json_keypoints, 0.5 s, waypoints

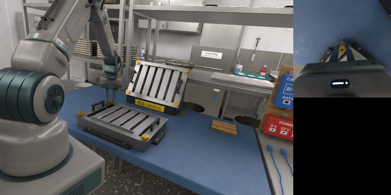R 530 248 889, 0 0 -100, 79 -61 0, 23. Base. Camera -78 -400 1221, 79 53 -32, 58 -81 11
{"arm": {"points": [530.3, 247.9, 1008.8, 513.1, 261.1, 888.8, 547.3, 234.5, 888.8]}, "base": [0.0, 0.0, 0.000]}

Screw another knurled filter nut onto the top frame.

{"arm": {"points": [530.7, 247.8, 1006.6, 532.6, 257.8, 886.6, 529.0, 238.1, 886.5]}, "base": [0.1, 0.0, 0.000]}
